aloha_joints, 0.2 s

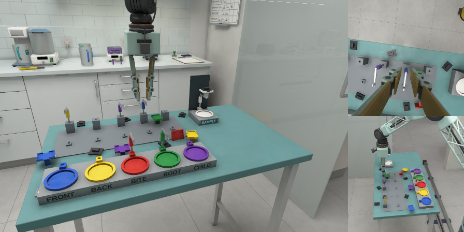R joints 40 38 89 1 52 -40, 679 -534 127, 2 1 -100, -1 -100 -1, 30. Torso joints 72. Base. Camera -153 -353 411, 85 -33 -41, -35 -94 2
[0.696, 0.671, 1.558, 0.025, 0.908, -0.701, 0.17, 0.072, 0.000, 0.000, 0.000]

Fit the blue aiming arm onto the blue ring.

[0.696, 0.693, 1.574, 0.026, 0.869, -0.702, 0.17, 0.072, 0.000, 0.000, 0.000]
